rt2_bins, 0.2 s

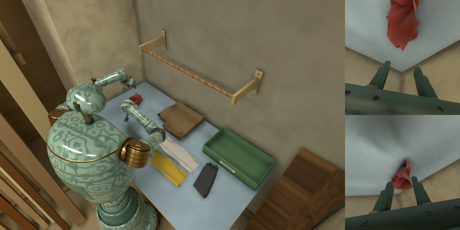R 507 172 115, 50 43 -75, -55 83 11, 39. L 704 290 158, 49 8 -87, -12 99 2, 51. Base. Camera -330 -640 1158, 62 34 -70, 46 -89 -2

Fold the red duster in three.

0 130 131 123 128 126 130 165 129 129 122 122 128 127 144 128 128 128
